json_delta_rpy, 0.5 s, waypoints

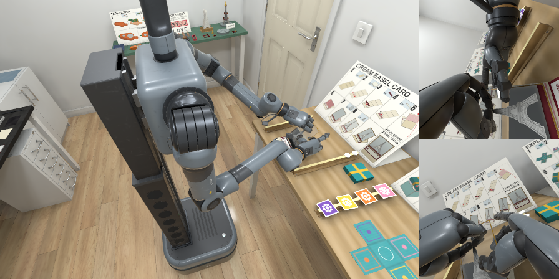R 581 -27 73, 36 84 -39, 93 -37 7, 55, tips 19 29 123, 32 134 105, 6 66 125, -17 99 121. L 603 2 90, 70 -6 -72, -28 89 -35, 0, tips 17 -37 107, 24 -51 109, 6 -44 69, -13 -41 61. Base. Camera 38 -568 778, 13 68 -72, 96 -26 -8

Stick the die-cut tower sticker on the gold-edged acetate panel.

{"right": {"position": {"x": 2.2, "y": 17.0, "z": -9.9}, "grip": 0.56, "thumb": {"thumb_x": -0.3, "thumb_y": -0.9, "thumb_z": 0.5}, "index": {"index_x": -0.2, "index_y": -0.2, "index_z": 0.1}, "ring": {"ring_x": 0.3, "ring_y": 0.0, "ring_z": 0.1}}, "left": {"position": {"x": -0.2, "y": -0.1, "z": 0.2}, "rotation": {"roll": 0.1, "pitch": 0.1, "yaw": 0.1}, "thumb": {"thumb_x": 0.7, "thumb_y": -1.6, "thumb_z": -0.8}, "index": {"index_x": 0.1, "index_y": 2.2, "index_z": -1.5}, "middle": {"middle_x": 0.0, "middle_y": 0.0, "middle_z": 0.4}, "ring": {"ring_x": 0.1, "ring_y": 0.4, "ring_z": 0.2}}, "base": {"forward": 0.2, "left": 0.0, "turn_left": -0.1}}
